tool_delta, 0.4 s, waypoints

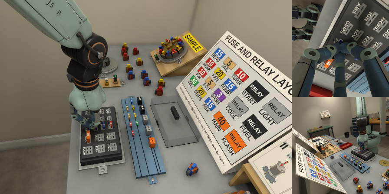R -131 454 376, -7 100 -1, 97 7 23, 0, tips 0 -8 148, 7 3 146, -6 2 147. Base. Camera 520, 6 66 75, 100 -9 0

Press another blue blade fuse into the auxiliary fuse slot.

R500499508501500500500t500505497i494498497m506498497 B500500500
